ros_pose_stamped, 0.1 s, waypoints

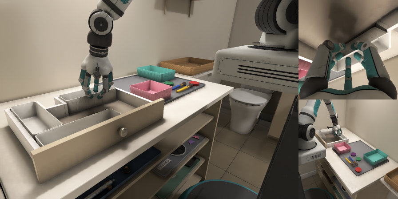R 536 361 870, 24 1 -97, 97 0 24, 32, tips 0 -25 146, 23 -7 147, 14 20 147, -14 19 146, -23 -7 147. Base. Camera -16 703 1103, 59 -71 -38, -76 -65 4
pose: {position: {x: 0.5362, y: 0.3615, z: 0.8700}, orientation: {x: 0.700, y: 0.704, z: 0.088, w: 0.081}}
gripper: {position: 0.0325}
thumb: {thumb_x: 0.0000, thumb_y: -0.0246, thumb_z: 0.1464}
index: {index_x: 0.0231, index_y: -0.0071, index_z: 0.1466}
middle: {middle_x: 0.0144, middle_y: 0.0198, middle_z: 0.1467}
ring: {ring_x: -0.0138, ring_y: 0.0193, ring_z: 0.1462}
little: {little_x: -0.0231, little_y: -0.0074, little_z: 0.1466}
base: {forward: 0.0000, left: 0.0000, turn_left: 0.000}

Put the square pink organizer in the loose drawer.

pose: {position: {x: 0.5362, y: 0.3507, z: 0.9023}, orientation: {x: 0.700, y: 0.704, z: 0.089, w: 0.081}}
gripper: {position: 0.0345}
thumb: {thumb_x: 0.0000, thumb_y: -0.0253, thumb_z: 0.1465}
index: {index_x: 0.0242, index_y: -0.0076, index_z: 0.1466}
middle: {middle_x: 0.0153, middle_y: 0.0209, middle_z: 0.1468}
ring: {ring_x: -0.0143, ring_y: 0.0204, ring_z: 0.1462}
little: {little_x: -0.0243, little_y: -0.0080, little_z: 0.1467}
base: {forward: 0.0000, left: 0.0001, turn_left: 0.000}
